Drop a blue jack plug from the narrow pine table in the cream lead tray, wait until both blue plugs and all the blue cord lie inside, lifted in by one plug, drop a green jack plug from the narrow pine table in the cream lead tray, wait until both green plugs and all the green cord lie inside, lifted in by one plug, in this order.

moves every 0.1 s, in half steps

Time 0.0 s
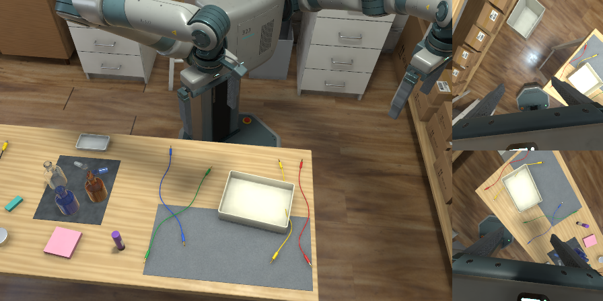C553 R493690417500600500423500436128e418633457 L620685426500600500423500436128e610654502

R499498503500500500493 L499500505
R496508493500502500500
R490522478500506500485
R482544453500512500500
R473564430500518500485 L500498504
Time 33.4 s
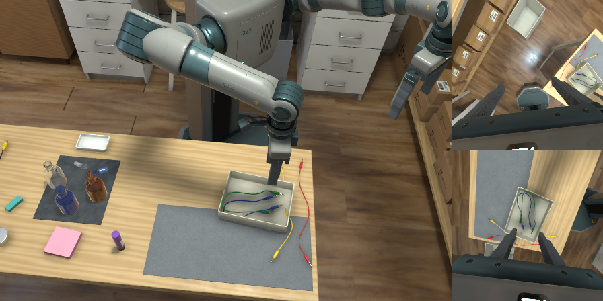C553 R534722397500600500503500600060e456638430 L620685426500600500423500436128e609654502

hold
hold
hold
hold
hold
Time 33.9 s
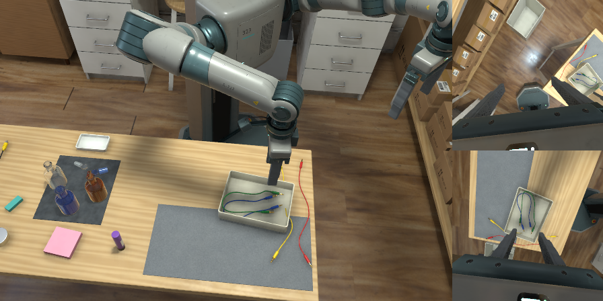C553 R534722397500600500503500600060e456638430 L620685426500600500423500436128e609654502

hold
hold
hold
hold
hold
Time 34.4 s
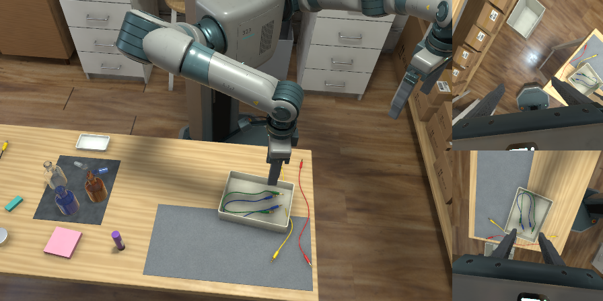C553 R534722397500600500503500600060e456638430 L620685426500600500423500436128e609654502

hold
hold
hold
hold
hold
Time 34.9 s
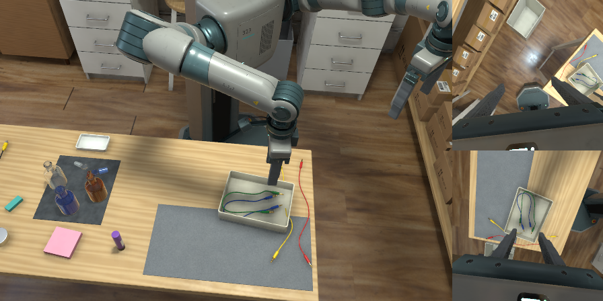C553 R534722397500600500503500600060e456638430 L620685426500600500423500436128e609654502

done
